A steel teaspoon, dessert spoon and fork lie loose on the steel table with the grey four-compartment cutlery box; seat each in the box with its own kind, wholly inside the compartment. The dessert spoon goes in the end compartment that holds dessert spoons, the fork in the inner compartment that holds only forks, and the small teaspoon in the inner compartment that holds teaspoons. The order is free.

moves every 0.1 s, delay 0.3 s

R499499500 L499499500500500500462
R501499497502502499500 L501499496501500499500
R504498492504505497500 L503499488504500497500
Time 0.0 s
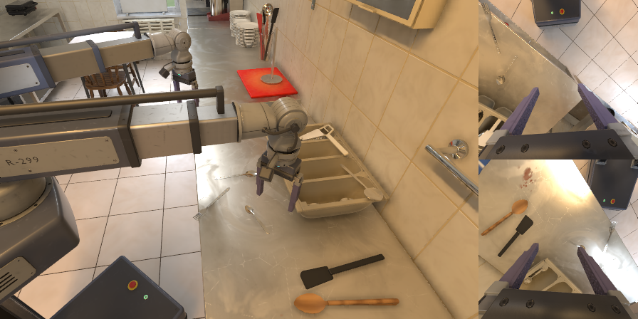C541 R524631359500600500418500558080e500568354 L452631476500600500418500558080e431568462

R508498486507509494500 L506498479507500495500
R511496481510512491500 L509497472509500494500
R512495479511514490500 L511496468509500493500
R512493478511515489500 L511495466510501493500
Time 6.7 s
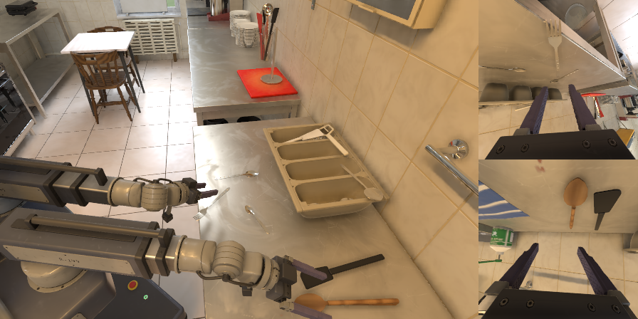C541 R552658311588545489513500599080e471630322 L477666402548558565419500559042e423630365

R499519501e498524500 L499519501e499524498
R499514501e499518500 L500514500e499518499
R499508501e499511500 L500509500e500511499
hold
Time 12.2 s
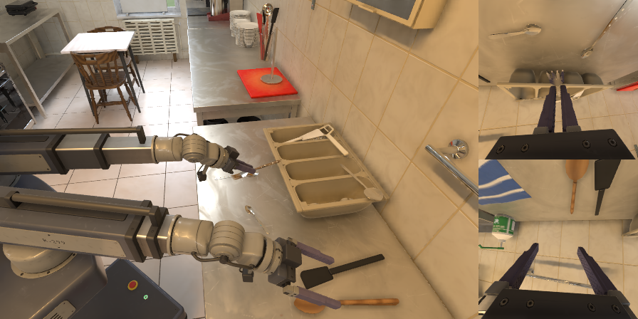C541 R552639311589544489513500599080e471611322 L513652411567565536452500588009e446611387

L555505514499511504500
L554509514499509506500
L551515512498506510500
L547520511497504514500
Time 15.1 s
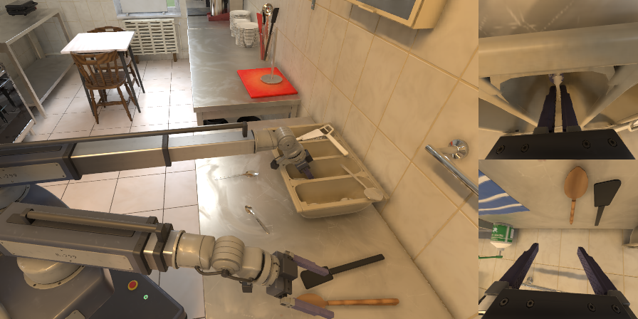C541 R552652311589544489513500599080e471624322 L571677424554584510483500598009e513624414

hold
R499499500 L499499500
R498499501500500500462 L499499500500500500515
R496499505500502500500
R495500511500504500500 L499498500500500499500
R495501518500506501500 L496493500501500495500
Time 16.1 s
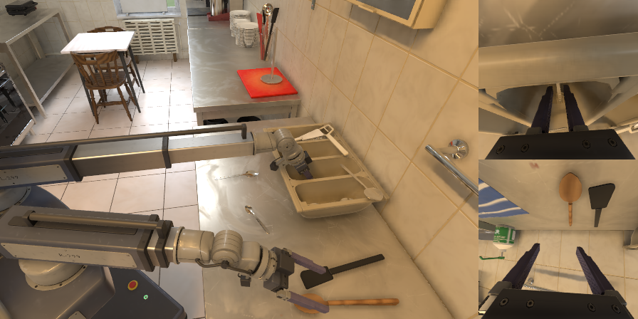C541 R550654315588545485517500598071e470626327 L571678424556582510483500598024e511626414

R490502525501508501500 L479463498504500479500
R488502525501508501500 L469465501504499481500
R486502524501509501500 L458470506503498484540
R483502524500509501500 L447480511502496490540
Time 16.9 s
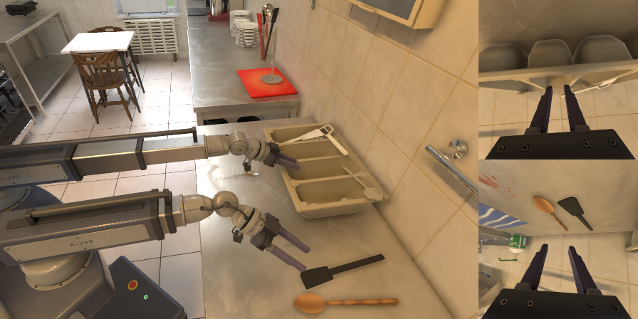C541 R543656334581548466539500592042e468626350 L551657425585549517480500598023e473626409

R488502526501509502500 L439499518500494500534
R488502526501509502500 L439499519500494500500
R488502526501509501500 L439499521500493500500
R488502527501509501500 L441498526500493499500
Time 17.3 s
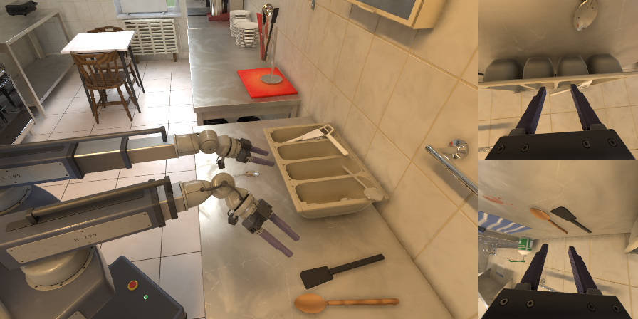C541 R538657343576549457549500587042e467626361 L527656431584548524473500596055e450626411

R487502527501509501500 L443497530500492499500
R487502527501510502500 L447496536501491498500
R487503527501510502500 L450495539501491498500
R488503528501510502500 L452495542501491498500
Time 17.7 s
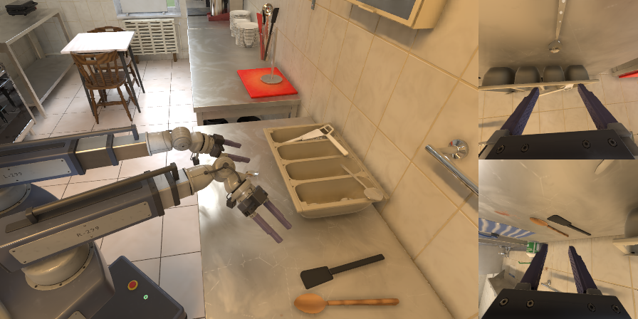C541 R533658354569551449560499580042e468626374 L504656439582548531464500593080e428626413

R488503528501510501500 L452495543501490498500
R487502528501510501500 L452494544502490498500
R487503528501509501500 L451494544502490498500
R487503527501509501500 L451494544502490498500
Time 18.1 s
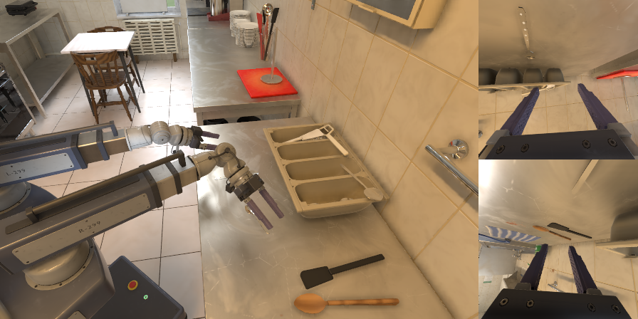C541 R528659364561553441570500572042e470626387 L484655454579546541454500589080e411626419

R489502525501509501500 L451494543502489498500
R491502521501508501500 L451494543502489498500
R493501516501506501500 L451494543502490498500
R495501509 L451494544502490498500
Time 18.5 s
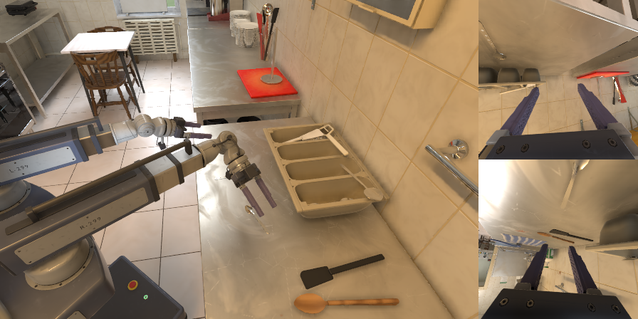C541 R524660374553555435577500563042e472626400 L468653469575543550444500583080e397626426

L452494544502490498500
L451494544502490498500
L451494543502490498500
L453494541502490498500
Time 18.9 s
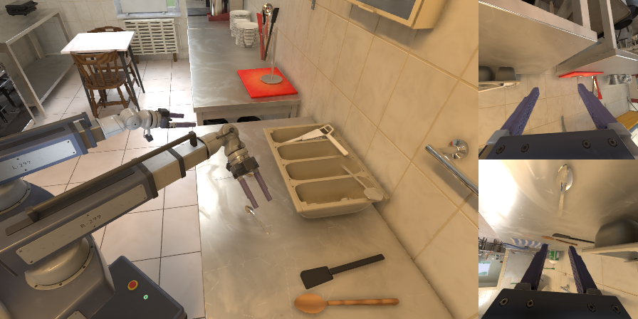C541 R521661382546556431583500556042e473626408 L449651486569540561434500575080e385626433

L457494538502491498500
L465495531502492499500
L472496524502494499500
L484497514501496500500
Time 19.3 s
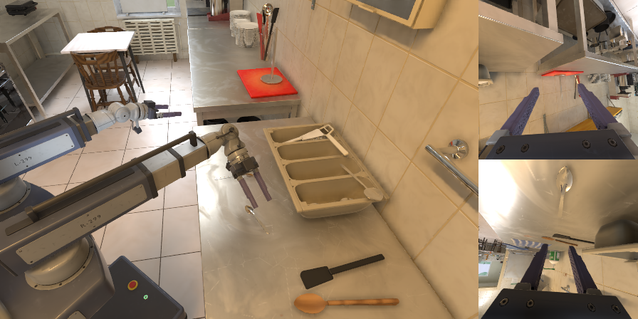C541 R520661382546556431583500555042e473626408 L428649505560536571424500564080e374626441

hold
L499499501
hold
hold
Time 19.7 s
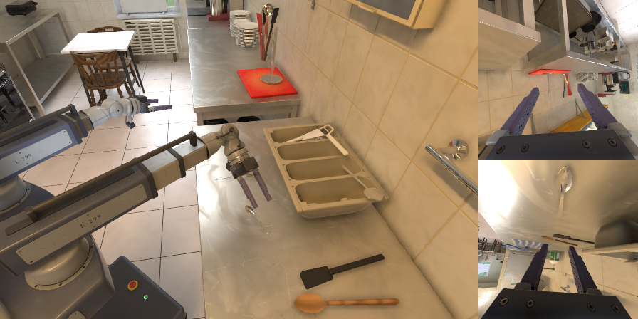C541 R520661382546556431583500556042e473626408 L417647514555534576419500559080e368626446

hold
hold
R501499499 L501499499
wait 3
R499500500 L499500500
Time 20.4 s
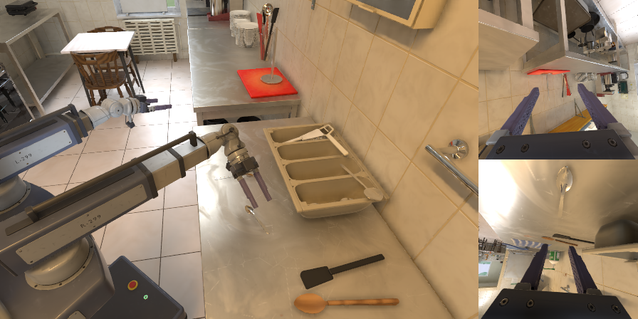C541 R520661382546556431583500556042e473626408 L417647515554534577418500558080e369626446

R499504500e500505500 L499504500e500505500
R500512499e500513500 L500512500e500513500
R500521499e500521499 L500521500e500521500
R500528500e501524499 L500528500e501524501
R500531500e501525498 L500531500e501525501
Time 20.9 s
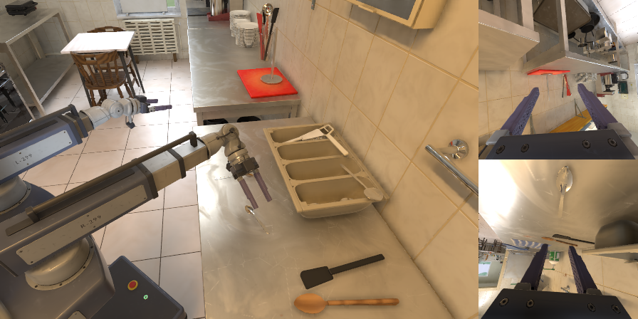C541 R521662382546556431583500556042e474626407 L417648515554534577418500558080e369626446

R500529500e501525499 L500529500e501525501
R500526500e500524500 L500526500e500524500
R499522500e499524501 L499522500e499524499
R499514500e499519502 L499514500e499519499
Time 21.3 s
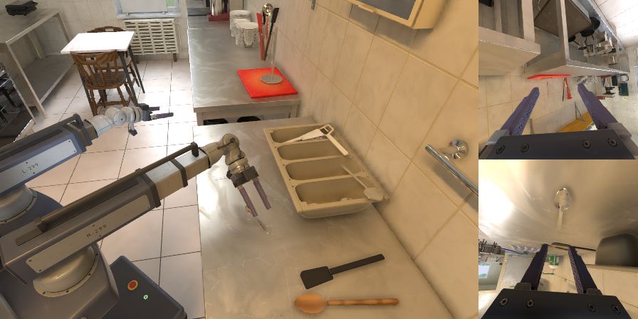C541 R521673381545558432583500556042e474635407 L417659515554536576418500558080e369635446

hold
hold
hold
R497504501502502501500
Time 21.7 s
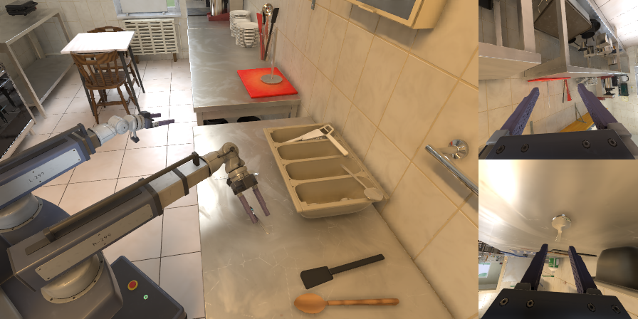C541 R521680381546556431583500556042e474645407 L417667515554534577418500558080e369645446

R494509502505504503492
R493511503505504503500
R494509504505502503500
R496507504504501502500
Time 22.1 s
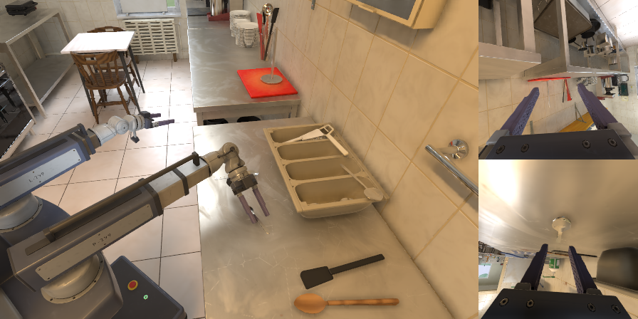C541 R520681382544558432584500554042e474645407 L417666515554534577418500558080e369645446

R498504503
R499502501501500501500
hold
hold
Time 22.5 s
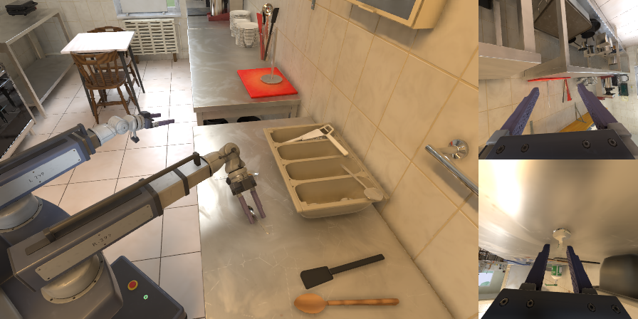C541 R518685383540563434586499552034e474645407 L417666515554534577418500558080e369645446

R500499500500500500466
hold
hold
hold
hold
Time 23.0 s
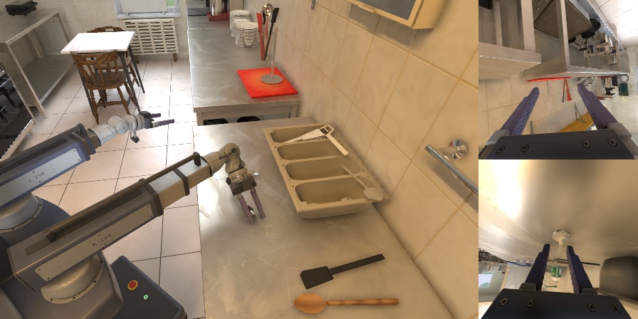C541 R518685383540564434586500552034e474645407 L417666515554534577418500558080e369645446

hold
hold
hold
hold
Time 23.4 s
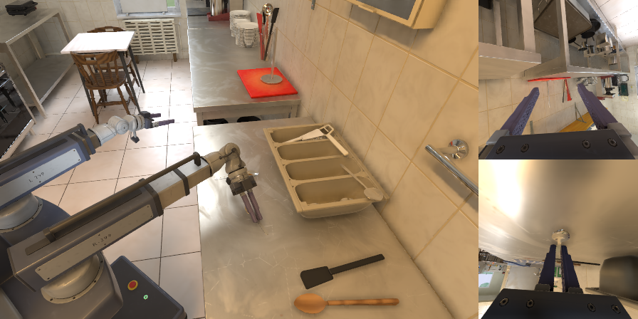C541 R518685383540564434586500552009e475645407 L417666515554534577418500558080e369645446

hold
R500498500 L500498500
R500493500e500494500 L500493500e500494500
R499486500e500487500 L500486500e500487500
R499478500e499479500 L500478499e500479499
R500472500e499476501 L500472499e499476499
R500467500e499475503 L499467500e499475498
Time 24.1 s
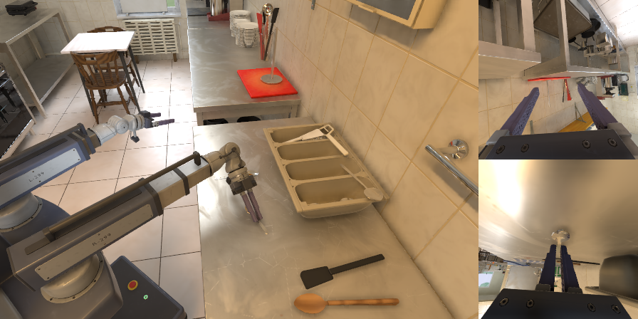C541 R518684383540564434586500552008e475644408 L417665515554534577418500558080e369644446

R500467500e499475502 L499467500e499475499
R499470500e499475501 L499471500e499475500
R500471500e500475500 L500472500e500475500
R500471500e500475500 L500471500e500475500
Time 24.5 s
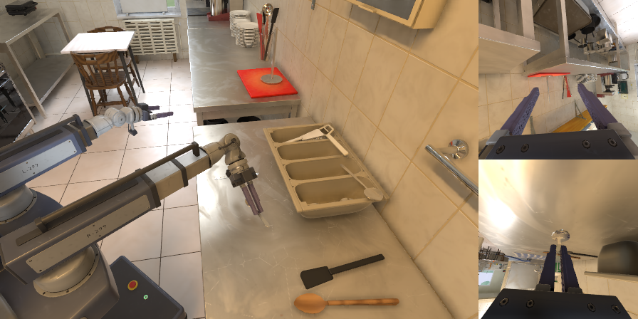C541 R518674383540563433586500552008e474635408 L417655515554533577418500558080e369635446

R500471500e500475500 L500471500e500475500
R500472500e500475500 L500472500e500475500
R500472500e500475500 L500472500e500475500
R500471500e499475500 L500472500e500475500
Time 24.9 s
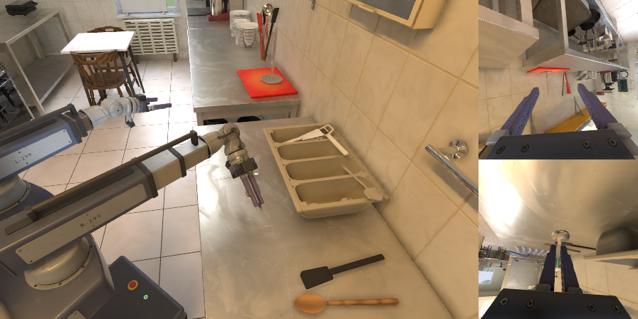C541 R518663383541562433586500552008e474625408 L417645515555532577418500558080e368625446

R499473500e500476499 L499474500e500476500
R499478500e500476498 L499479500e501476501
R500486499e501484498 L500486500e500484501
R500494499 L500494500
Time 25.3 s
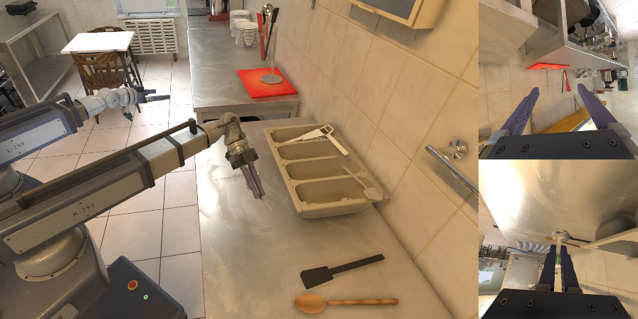C541 R518653383540563433586500552008e474615408 L417635515555533577418500558080e368615446

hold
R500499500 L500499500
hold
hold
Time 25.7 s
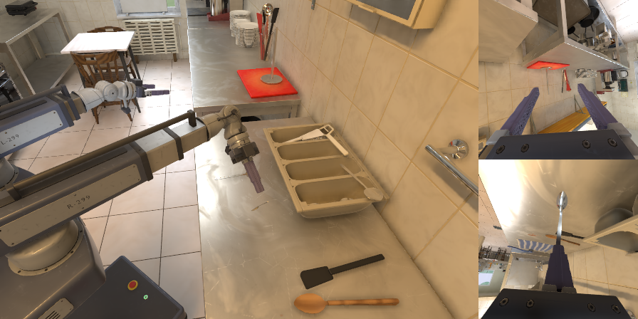C541 R518649383540564435586500552000e475609407 L417630515554534577418500558080e369609446

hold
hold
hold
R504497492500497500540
